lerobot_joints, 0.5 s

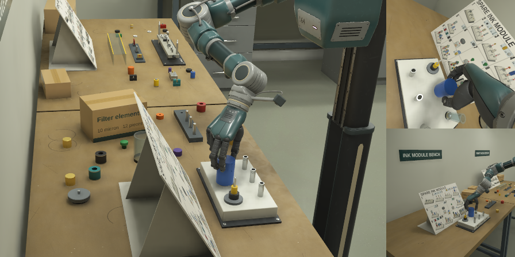R joints 67 5 -105 102 -152 68 -105, 398 205 100, 0 -2 -100, 79 61 -1, 48, tips 15 16 124, 24 79 125, 7 79 126, -10 40 62, -21 39 56. Torso joints 838. Base. Camera 891 1407 803, -28 -86 -43, -96 29 5
{"j1.pos": 67.2, "j2.pos": 5.1, "j3.pos": -104.5, "j4.pos": 102.4, "j5.pos": -152.4, "j6.pos": 68.0, "j7.pos": -104.8, "grip.pos": 50, "thumb_x.pos": 14.6, "thumb_y.pos": 15.8, "thumb_z.pos": 124.2, "index_x.pos": 24.1, "index_y.pos": 78.5, "index_z.pos": 125.5, "middle_x.pos": 6.6, "middle_y.pos": 78.6, "middle_z.pos": 125.5, "ring_x.pos": -9.6, "ring_y.pos": 39.8, "ring_z.pos": 62.0, "little_x.pos": -21.1, "little_y.pos": 38.8, "little_z.pos": 56.2, "t1.pos": 837.7, "forward.pos": 0.0, "left.pos": 0.0, "turn_left.pos": 0.0}

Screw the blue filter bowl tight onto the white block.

{"j1.pos": 77.8, "j2.pos": 8.0, "j3.pos": -111.9, "j4.pos": 98.6, "j5.pos": -130.3, "j6.pos": 37.4, "j7.pos": -141.6, "grip.pos": 27, "thumb_x.pos": 15.4, "thumb_y.pos": 25.9, "thumb_z.pos": 123.3, "index_x.pos": 23.6, "index_y.pos": 72.0, "index_z.pos": 124.8, "middle_x.pos": 6.2, "middle_y.pos": 71.1, "middle_z.pos": 124.0, "ring_x.pos": -10.4, "ring_y.pos": 40.7, "ring_z.pos": 64.9, "little_x.pos": -20.8, "little_y.pos": 39.7, "little_z.pos": 58.9, "t1.pos": 837.3, "forward.pos": 0.0, "left.pos": 0.0, "turn_left.pos": 0.0}
